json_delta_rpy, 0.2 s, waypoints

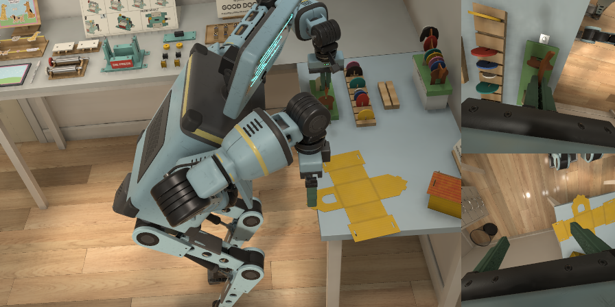R 328 -354 327, 0 0 -100, 0 100 0, 110. L 431 250 116, 1 2 -100, -100 -2 -1, 3. Base. Camera 271 -1170 1268, -10 70 -71, 99 2 -12

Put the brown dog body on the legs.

{"right": {"position": {"x": 0.0, "y": 0.1, "z": 0.0}}, "left": {"position": {"x": -0.2, "y": 0.6, "z": -7.0}, "grip": 0.00}}
